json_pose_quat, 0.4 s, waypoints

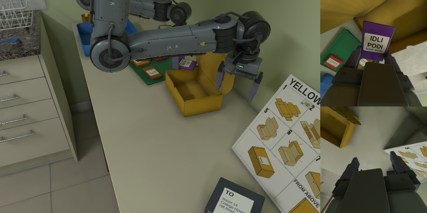R 335 -253 999, 1 9 -100, 69 -72 -6, 94. L 293 112 919, 0 0 -100, -63 -78 0, 69. Base. Camera -82 -796 1461, 23 74 -63, 95 -31 -1
{"right": {"position": [0.335, -0.253, 0.999], "rotation": [0.041, -0.928, -0.369, -0.019], "gripper": 0.094}, "left": {"position": [0.293, 0.112, 0.919], "rotation": [0.001, -0.942, 0.335, 0.001], "gripper": 0.069}, "base": [0.000, 0.000, 0.000]}

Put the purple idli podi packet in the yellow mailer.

{"right": {"position": [0.335, -0.252, 0.999]}, "left": {"position": [0.287, -0.001, 0.919], "rotation": [0.000, -0.995, 0.104, 0.001], "gripper": 0.065}}
